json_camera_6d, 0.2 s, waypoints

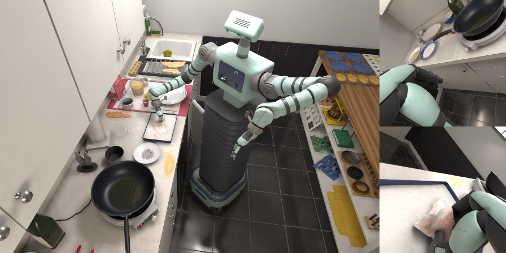R -195 -33 1670, 3 81 59, 28 55 -78, 0, tips 14 29 90, 17 39 90, 6 38 53. L 229 110 1111, -2 70 71, 74 -47 48, 81, tips 13 10 103, 18 -89 104, 3 -89 105. Base. Camera 1198, 2 -70 -71
{"right": {"position": [-0.195, -0.033, 1.670], "rotation": [0.959, -0.192, 0.210, 0.282, 0.554, -0.783], "gripper": 0.000, "thumb": [0.014, 0.029, 0.090], "index": [0.017, 0.039, 0.090], "middle": [0.006, 0.038, 0.053]}, "left": {"position": [0.229, 0.110, 1.111], "rotation": [-0.667, -0.539, 0.514, 0.745, -0.467, 0.477], "gripper": 0.081, "thumb": [0.013, 0.010, 0.103], "index": [0.018, -0.089, 0.104], "middle": [0.003, -0.089, 0.105]}, "base": [0.000, 0.000, 0.000]}

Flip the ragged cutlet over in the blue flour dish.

{"right": {"position": [-0.195, -0.032, 1.670], "rotation": [0.959, -0.191, 0.211, 0.283, 0.557, -0.781], "gripper": 0.000, "thumb": [0.016, 0.042, 0.083], "index": [0.020, 0.029, 0.082], "middle": [0.005, 0.038, 0.053]}, "left": {"position": [0.229, 0.111, 1.111], "rotation": [-0.667, -0.539, 0.514, 0.745, -0.467, 0.477], "gripper": 0.081, "thumb": [0.013, 0.010, 0.103], "index": [0.018, -0.089, 0.104], "middle": [0.003, -0.089, 0.105]}, "base": [0.000, 0.000, 0.000]}
